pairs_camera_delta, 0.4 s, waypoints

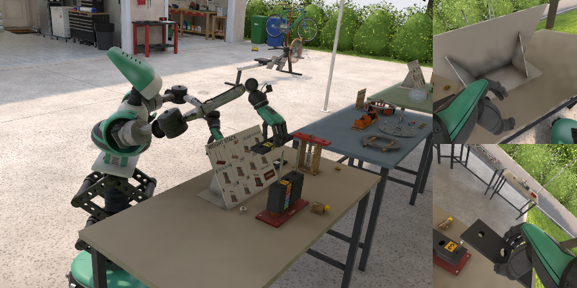R 215 -13 1493, -3 92 39, 79 26 -56, 50, tips 15 13 124, 21 78 126, 4 77 126, -12 76 122, -28 74 109. L -22 55 2033, -34 94 6, -70 -30 64, 48, tips 15 -16 124, 24 -79 125, 6 -79 125, -10 -40 66, -21 -39 60. Base. Camera 907, 5 -93 -37

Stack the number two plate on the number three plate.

R: position x=-3 y=-6 z=-2 rotation rx=-0.2 ry=-0.3 rz=+0.0 grip=-15 thumb thumb_x=+1 thumb_y=+40 thumb_z=-12 index index_x=+0 index_y=-22 index_z=-5 middle middle_x=+1 middle_y=-14 middle_z=-4 ring ring_x=+1 ring_y=-7 ring_z=-1 little little_x=+0 little_y=+0 little_z=+0 | L: position x=-2 y=-2 z=+0 rotation rx=+0.2 ry=-0.2 rz=-0.5 grip=+1 thumb thumb_x=+0 thumb_y=+0 thumb_z=+0 index index_x=+1 index_y=+0 index_z=+0 middle middle_x=+0 middle_y=+0 middle_z=+0 little little_x=+0 little_y=+0 little_z=-1 | base forward=+49 left=+37 turn_left=+1.8
